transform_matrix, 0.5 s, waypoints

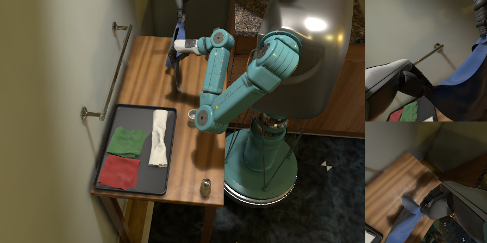R 484 -79 275, -13 60 -79, 19 -77 -61, 0, tips 15 44 122, 21 55 125, 5 54 124. L 437 98 233, 42 -7 -90, -87 -30 -38, 0, tips 13 -39 125, 18 -49 125, 5 -48 125. Base. Camera 83 983 1107, 20 -56 -81, -94 -34 0
right matrix: 0.973 0.188 -0.133 0.484 0.230 -0.768 0.598 -0.079 0.010 -0.613 -0.790 0.275; gripper: 0.000; thumb: 0.015 0.044 0.122; index: 0.021 0.055 0.125; middle: 0.005 0.054 0.124
left matrix: 0.245 -0.873 0.422 0.437 -0.951 -0.301 -0.071 0.098 0.189 -0.384 -0.904 0.233; gripper: 0.000; thumb: 0.013 -0.039 0.125; index: 0.018 -0.049 0.125; middle: 0.005 -0.048 0.125
base: 0.000 0.000 0.000

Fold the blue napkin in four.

right matrix: 0.975 0.155 -0.156 0.473 0.220 -0.693 0.687 -0.078 -0.002 -0.704 -0.710 0.263; thumb: 0.017 0.057 0.117; index: 0.020 0.044 0.120; middle: 0.005 0.051 0.123
left matrix: 0.233 -0.855 0.463 0.423 -0.971 -0.231 0.063 0.110 0.053 -0.464 -0.884 0.261; thumb: 0.017 -0.061 0.116; index: 0.020 -0.035 0.118; middle: 0.005 -0.042 0.122
